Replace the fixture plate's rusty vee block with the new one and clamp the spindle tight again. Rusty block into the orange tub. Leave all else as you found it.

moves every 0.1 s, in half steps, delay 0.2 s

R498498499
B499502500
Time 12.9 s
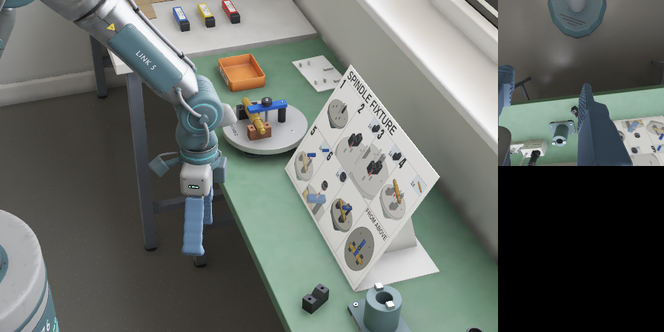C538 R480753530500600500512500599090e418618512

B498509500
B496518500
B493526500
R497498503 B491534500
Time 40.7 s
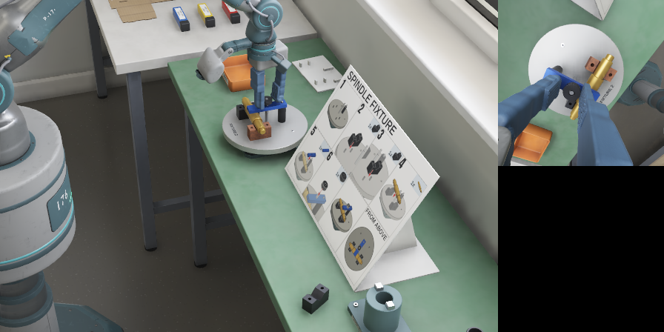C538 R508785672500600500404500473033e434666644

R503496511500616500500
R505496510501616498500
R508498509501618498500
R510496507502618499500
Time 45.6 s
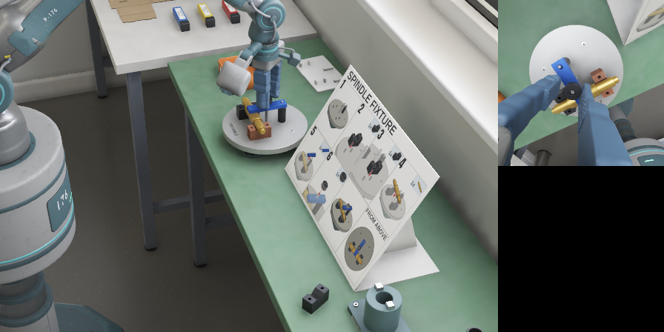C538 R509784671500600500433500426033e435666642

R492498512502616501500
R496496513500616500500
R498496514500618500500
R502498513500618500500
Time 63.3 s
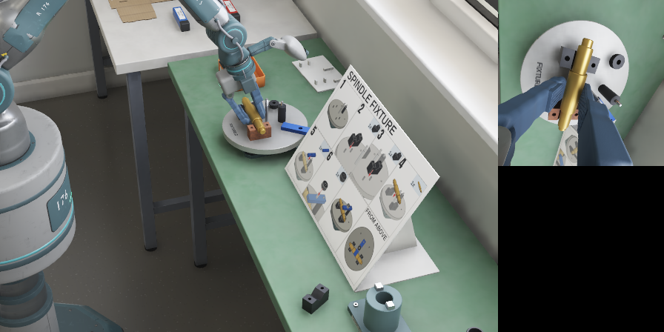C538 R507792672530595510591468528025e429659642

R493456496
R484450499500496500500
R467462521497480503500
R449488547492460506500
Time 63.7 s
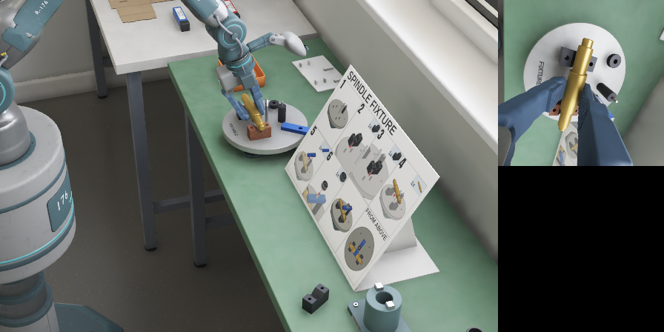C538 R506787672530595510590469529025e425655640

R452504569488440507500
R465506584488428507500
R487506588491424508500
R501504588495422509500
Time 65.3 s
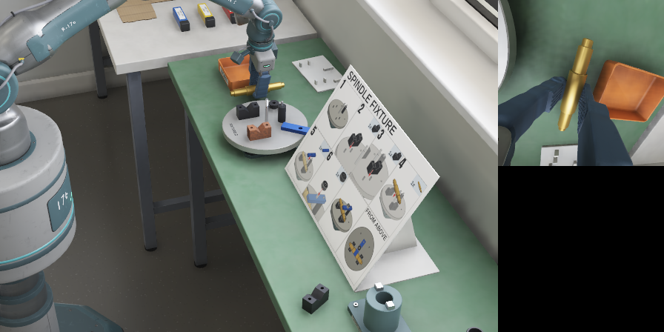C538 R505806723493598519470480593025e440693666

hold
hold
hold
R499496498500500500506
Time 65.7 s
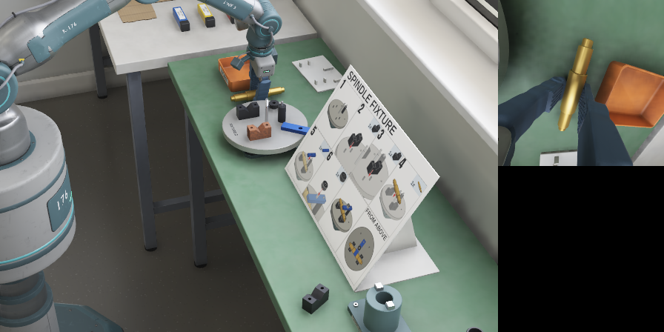C538 R505809723494598519470480593025e441695666

R499498498500500500510
R499496498500500500507
hold
R498496501
R497492503
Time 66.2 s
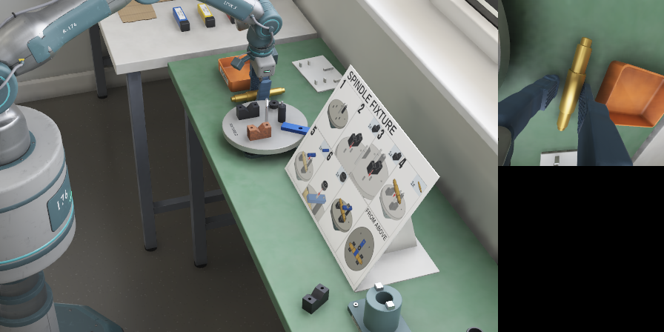C538 R505809723494598519470480593035e441695666

R496476501
R497456497
R494434492501500498500
R489424482499500496500
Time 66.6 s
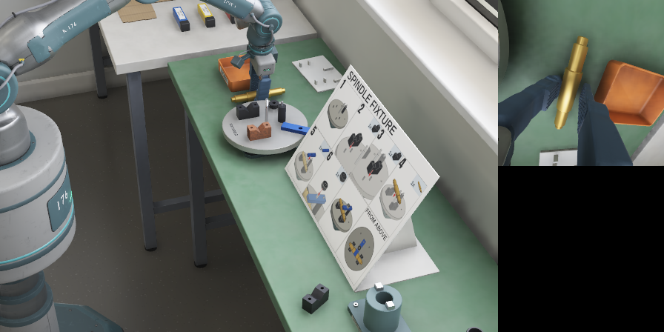C538 R505806723494598519470480593032e440692665

R475430451497502491500
R462448416496502486503
R460460394494502484503
R466464388495502482500
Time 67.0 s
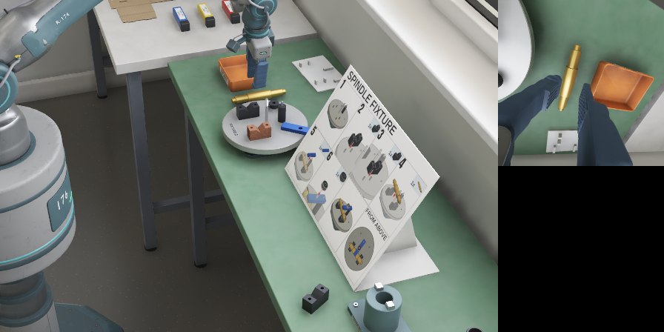C538 R502792716499598518470482594032e433673659

R482466384493502481500
R500468381493502481500
R520468383493502481500
R534470385493502481503
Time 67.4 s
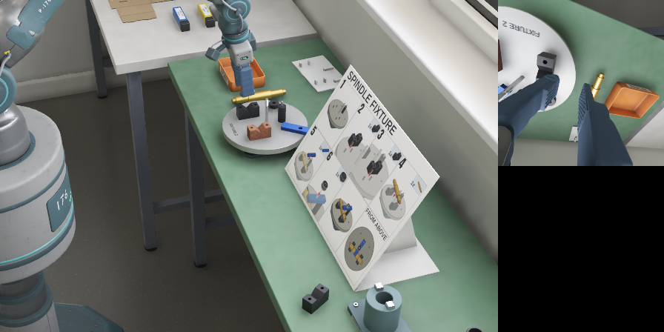C538 R496785695512598516469489595035e425659650

R541488397492502483503
R540510414494502486503
R526532447497502491500
R511542478
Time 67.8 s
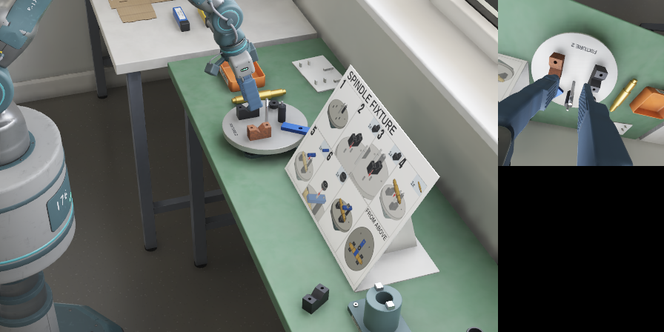C538 R504781668527596511470497595038e423653636

R501528496
R499508498
hold
hold
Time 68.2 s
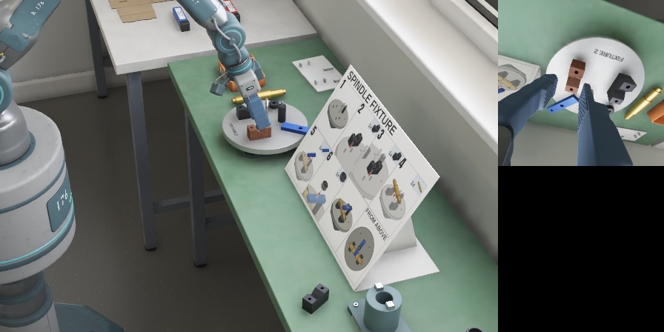C538 R507788664529595510470499596038e427655636

R499506498498500499500
R501516498498500499496
R501528498
R499536498501500498493
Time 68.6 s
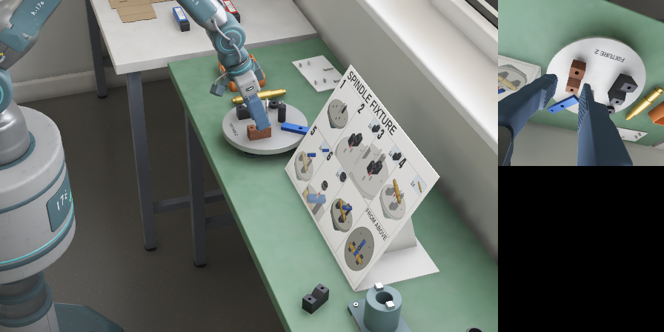C538 R507789663530595509470500596038e427656637

R499530496
R497520495
hold
hold
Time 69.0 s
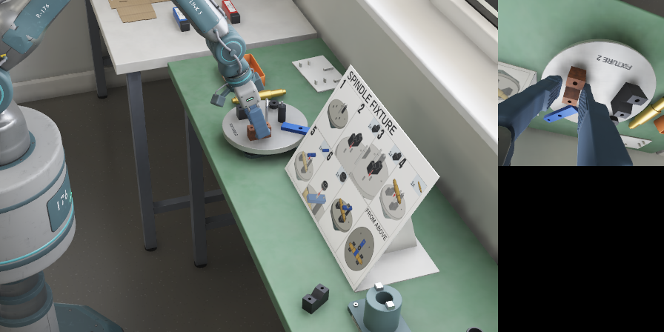C538 R507796663530595509470500596031e431660638

hold
R499498498500500500469
hold
hold
hold
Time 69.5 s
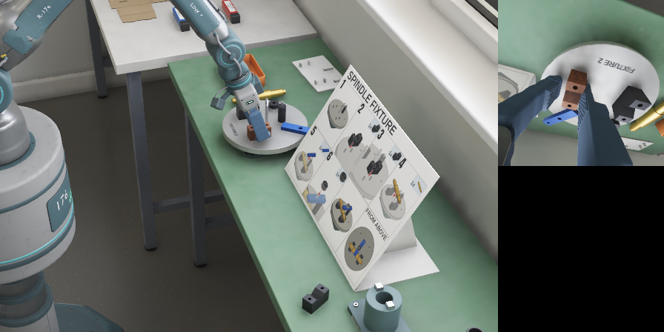C538 R507797663530595509470500596031e431660638

hold
hold
hold
hold
R498480499
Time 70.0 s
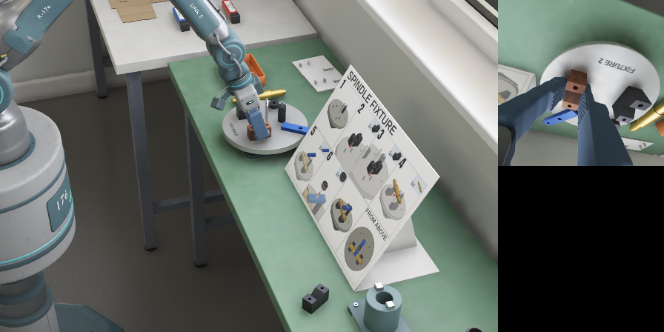C538 R507797663530595509470500596024e432660638

R497460503
R486442519500496500500
R475438543500492500500
R459458576498486501500
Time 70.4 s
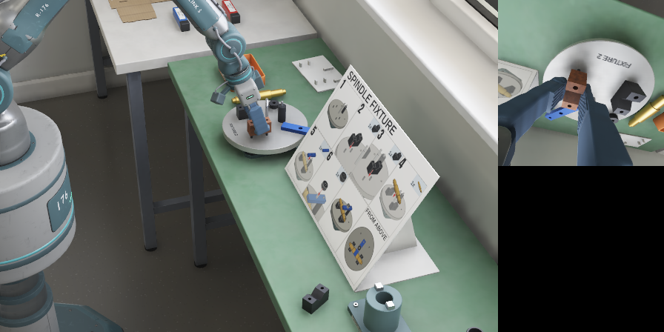C538 R506790665530595510469500595024e428657638

R449482604499480502500
R449496618499478502500
R454496622502478501500
R461498624502478501500
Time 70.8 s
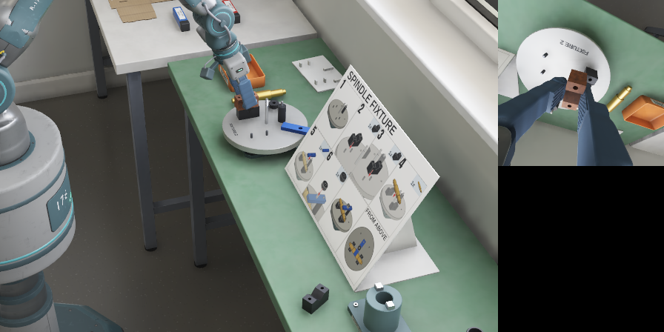C538 R496785685528595512457501590024e421654646

R471496627502476501500
R483496628502476501500
R493496629502478501500
R503496630502478499500
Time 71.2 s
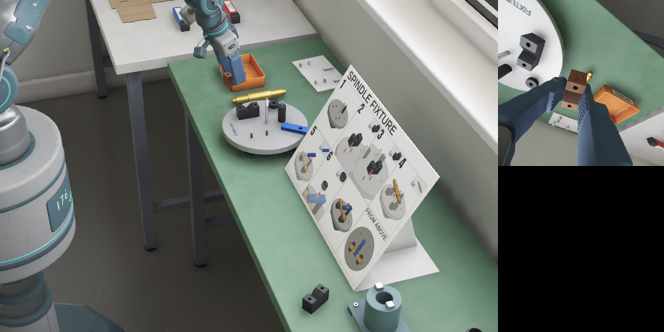C538 R490786713525596516443501582024e418659659

R512498629502478499500
R517512620504478499500
R516528603504482499500
R510542564502490499500
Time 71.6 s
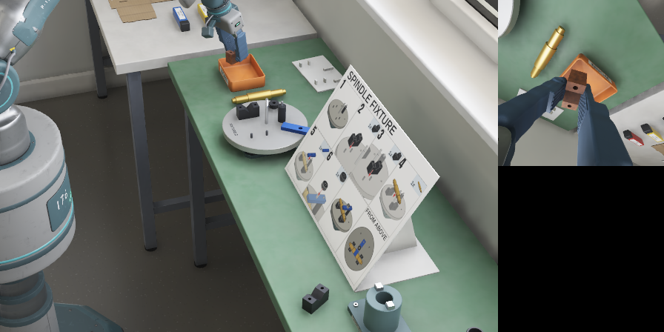C538 R491786738522596520432501573024e420668669

R505544526502496499500
R501528504
hold
R499496496501500498500
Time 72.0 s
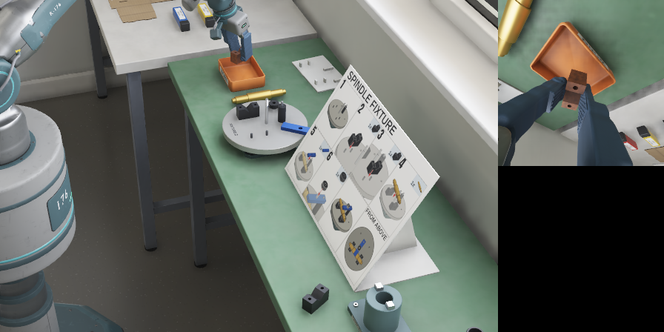C538 R493796750520595522427500568024e424682678

hold
hold
R494516498
R492534500
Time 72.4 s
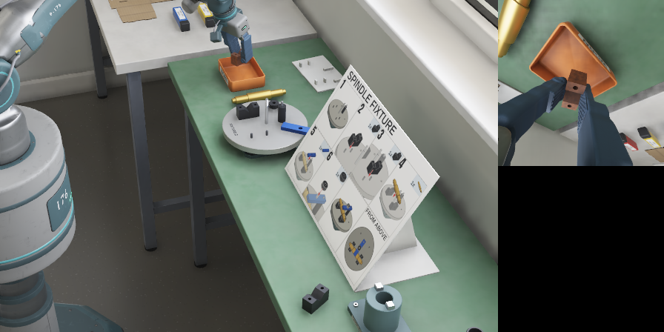C538 R493796750521595523427500568024e424682678

R494542500
R498536499
R497528497
R497516497
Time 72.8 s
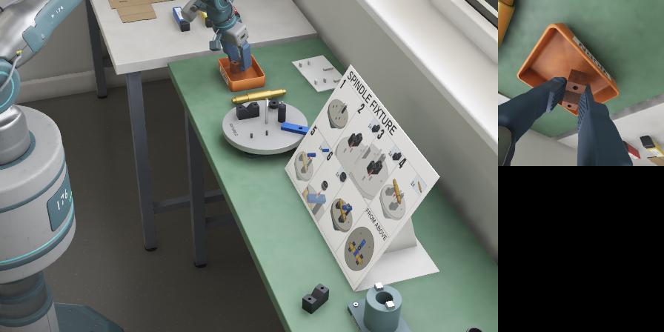C538 R493804750521595523427500568024e425685680

hold
R499500498
hold
hold
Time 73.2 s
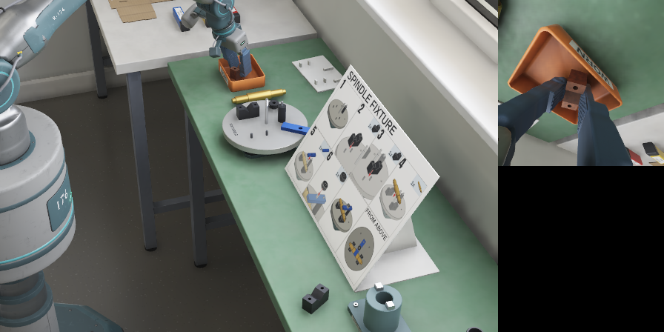C538 R493808750521595523427500568024e425688680

R499500498500500500510
hold
hold
hold
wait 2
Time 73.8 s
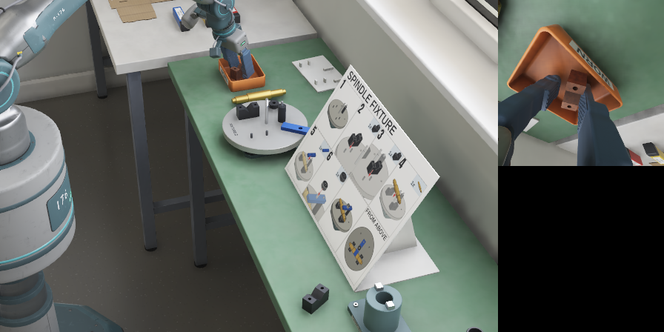C538 R493808750521595523427500568034e426688680

R496494499
R494490500
R493482502
R496470501
R498460499
R501456498
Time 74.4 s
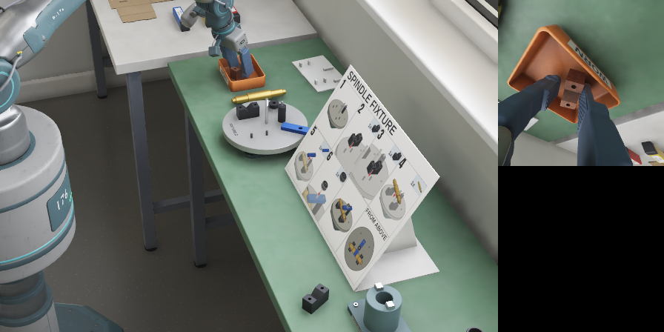C538 R492806750521595523427500568034e425686680

R498446493
R496430484
R495422461
R490436426
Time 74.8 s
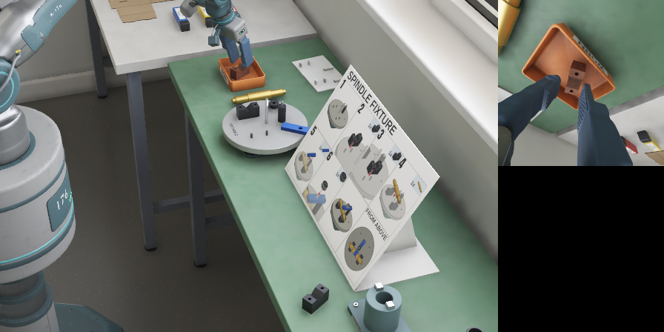C538 R492796750521595523427500568034e422679677

R488460399
R487484381
R487498375
R487502373
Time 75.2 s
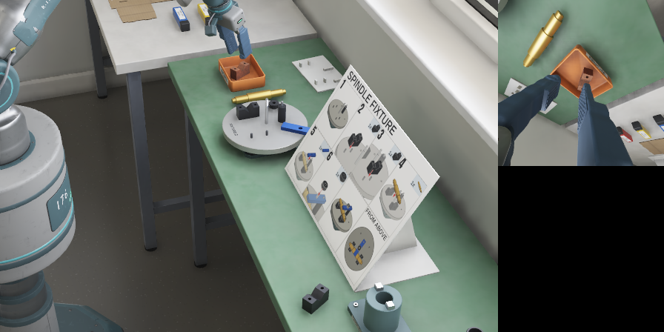C538 R491785736522595523427500568034e420667668

R489504374
R490504372
R492502372
R495502374
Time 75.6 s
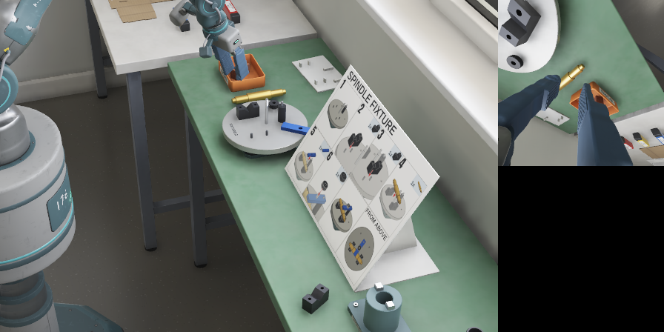C538 R489785705522595524426500568034e419655651

R498504372
R500504373
R504504374
R508504373
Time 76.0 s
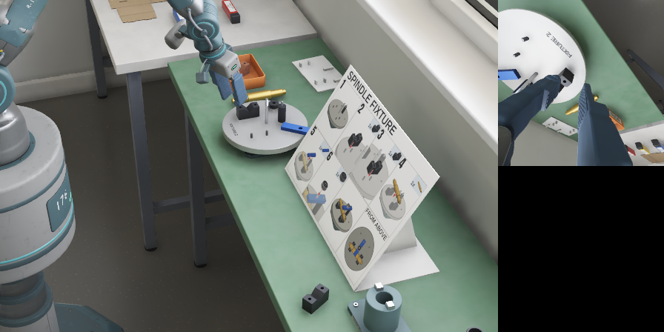C538 R488786677521595523426500568034e420650637

R513504372
R513504372
R516504373
R522504375
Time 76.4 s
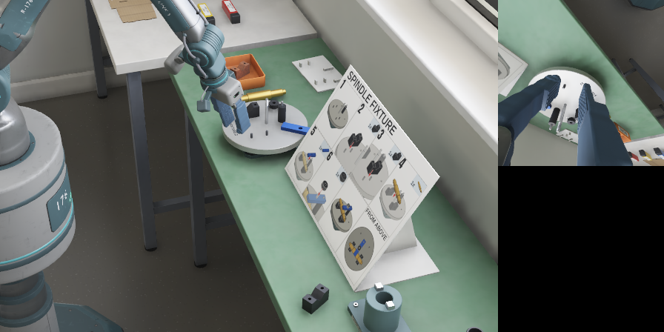C538 R490787653521595523426500568034e422649627

R526504376500502500503
R528504377
R532504378
R536504379
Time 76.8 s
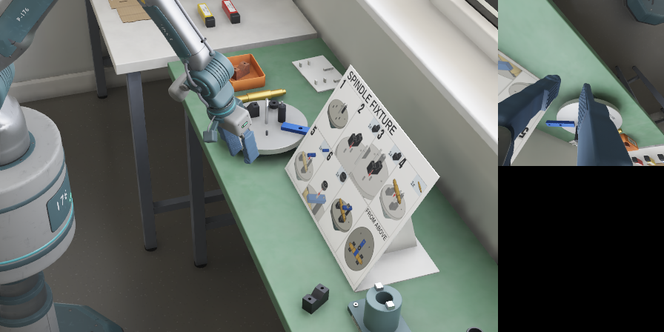C538 R496789623521595524427499568034e426651608

R537504380
R541504381
R543504381
R545504382
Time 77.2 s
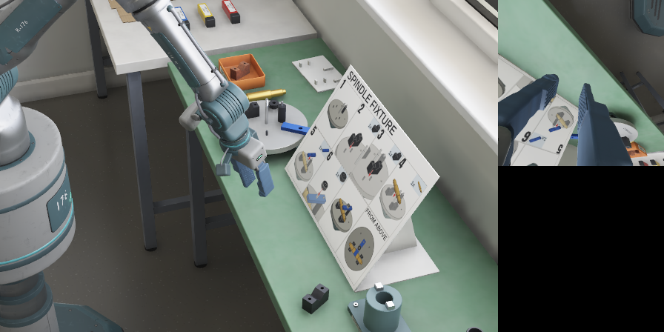C538 R503790599521595524427499568037e429656598

R548504385
R550504386
R552502386
R552502388
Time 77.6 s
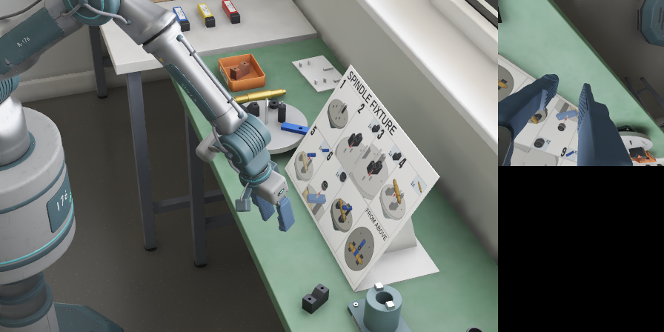C538 R515791570521595524427499568037e435669581

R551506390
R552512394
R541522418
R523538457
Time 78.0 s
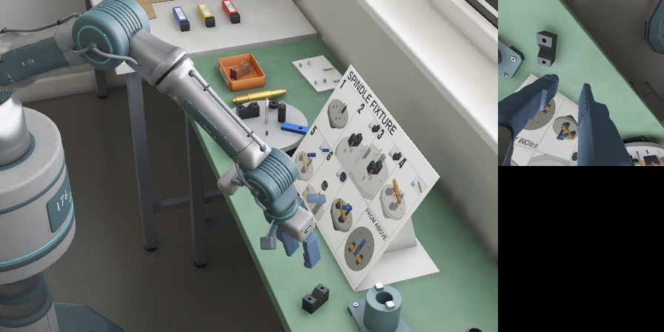C538 R526793545521595524427499568037e441686568

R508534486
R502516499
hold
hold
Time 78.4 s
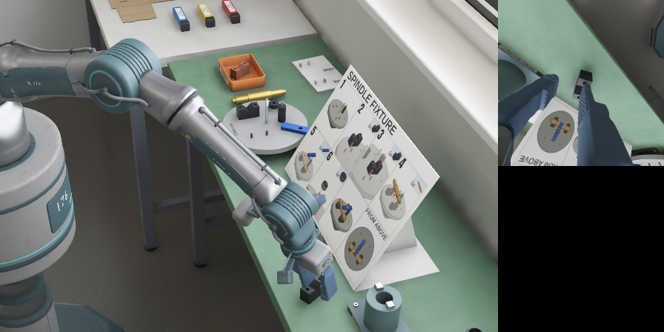C538 R531800536521595524427499568037e443696565

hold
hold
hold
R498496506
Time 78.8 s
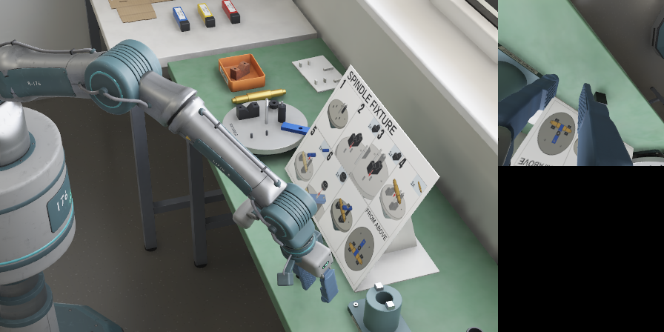C538 R531800536521595523427500568037e443696565

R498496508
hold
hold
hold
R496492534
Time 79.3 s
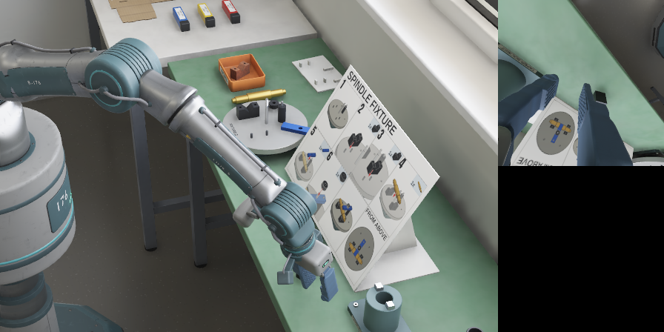C538 R531800537521595523427500568037e443696565

R492484569
R490478591498502499500
R489482588
R491500566
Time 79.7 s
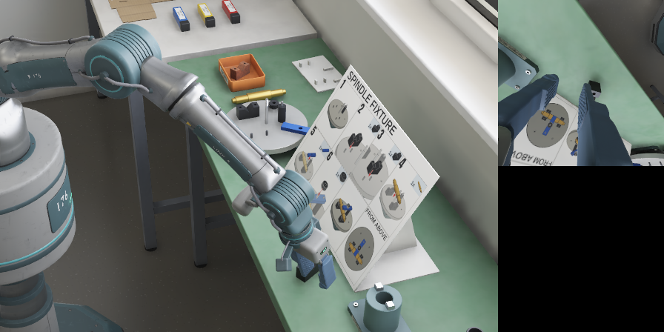C538 R530798546522595523427500568037e443690569

R494518540
R497516518
hold
R498496501
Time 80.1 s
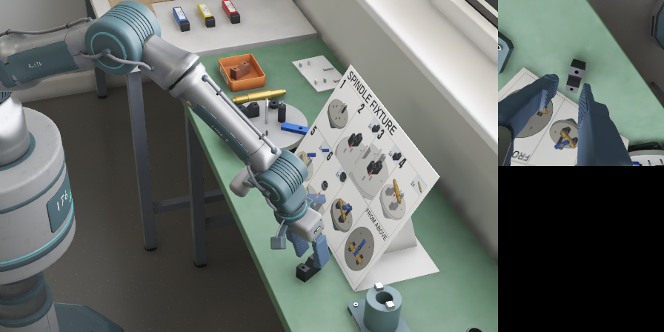C538 R529800559522595522428500569037e443684576

hold
R498498501
R498502499
R501510498500500500497
R501526498
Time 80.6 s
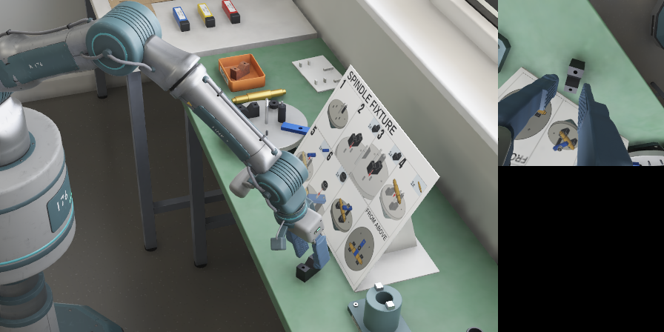C538 R529800558522595523428500569037e443684576

R500536500500500500495
R500532500
R500518500
R500506500
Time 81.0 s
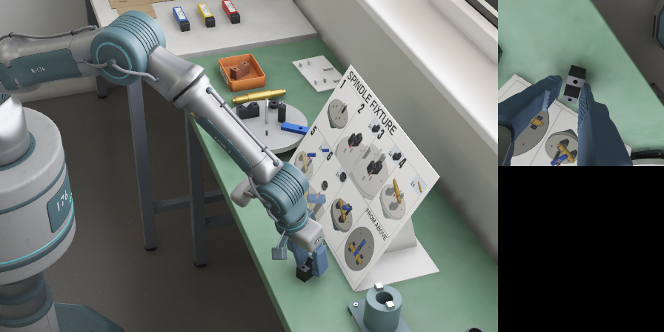C538 R530807558521595523427500569032e445688575

hold
hold
R497498503500500500468
hold
hold
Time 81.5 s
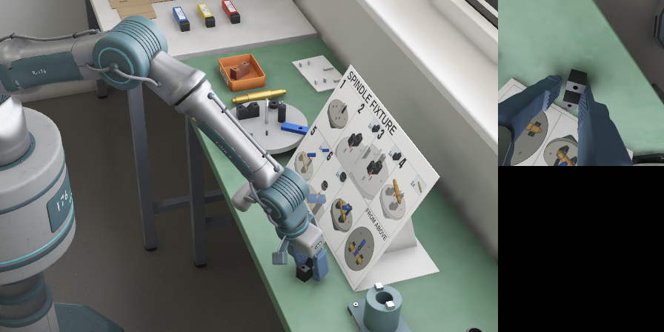C538 R530808557522595523428500569032e446690575

hold
hold
hold
R499486502
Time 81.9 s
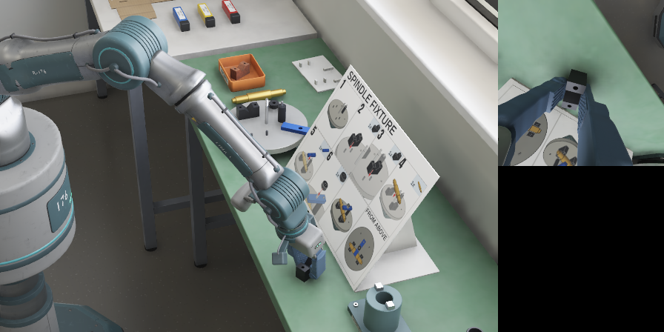C538 R530809558521595523428500569024e446690575

R499474504
R495452517498502499500
R489438538498506499500
R483446572500510500500
R479466600500512500500
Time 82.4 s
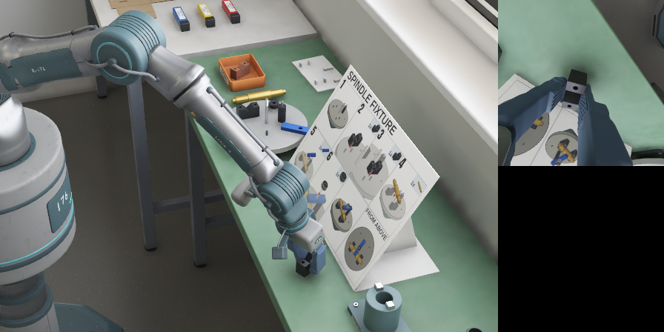C538 R530804559522595522428500569024e445686576

R475480614500514500500
R474480617502514501500
R474478615502516501500
R474478615502516501500
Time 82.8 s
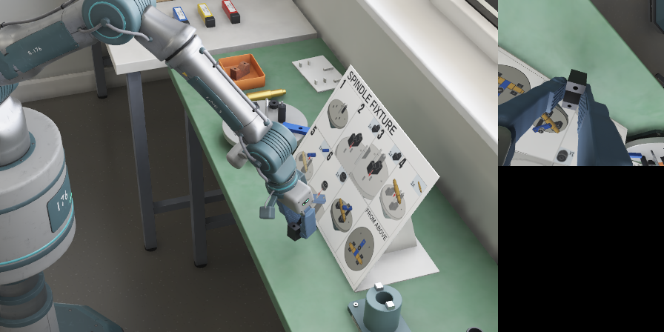C538 R525796581525595519436501577024e440669591

R472480617502514501500
R472480615500514500500
R474480615500514500500
R474480615502514501500
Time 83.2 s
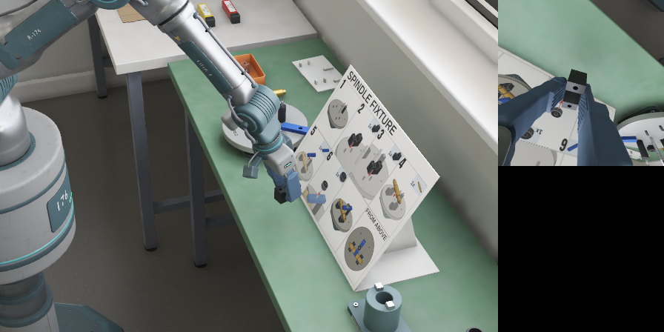C538 R520792604526595517445500583024e437663602

R474480615502516501500
R473480613502516501500
R472478615500514500500
R475480614500514500500
